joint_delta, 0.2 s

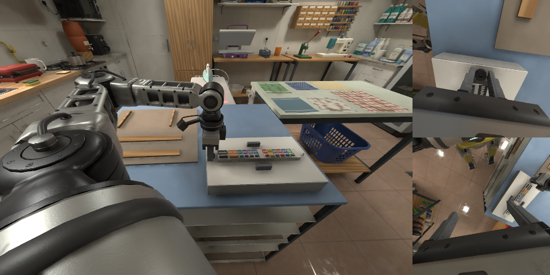R joints 158 17 -105 85 -26 104 -113, 279 -42 443, 0 0 -100, 0 100 0, 110. L joints 86 78 -88 127 88 -89 5, 334 306 79, 0 0 -100, 70 72 0, 29. Torso joints 453. Base. Head 48 39. Camera 97 64 427, 52 58 -63, 74 -67 0

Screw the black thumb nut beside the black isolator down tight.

L486499515503499496799500 B500500500 E500499
